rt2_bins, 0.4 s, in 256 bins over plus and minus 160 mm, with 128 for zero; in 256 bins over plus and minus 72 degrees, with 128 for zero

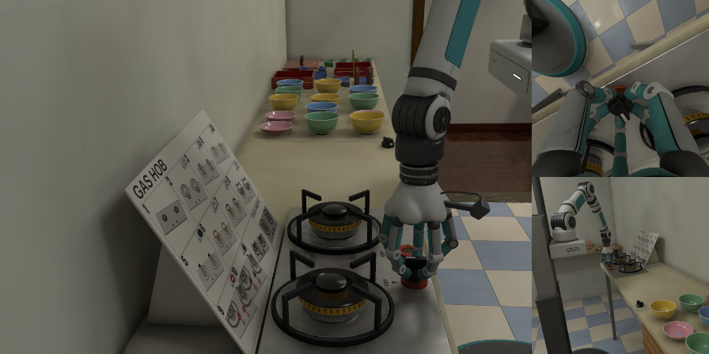R 382 427 44, -1 6 -100, 99 12 0, 31, tips 0 -23 145, 22 -7 145, 15 19 145, -14 19 145, -22 -8 145. Base. Camera 505 1265 521, 13 -93 -35, -99 -13 -4

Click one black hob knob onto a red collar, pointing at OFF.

0 128 128 124 128 128 128 228 128 128 128 128 128 128 128 128 128 128 128 128 128 128 128 128 128 128
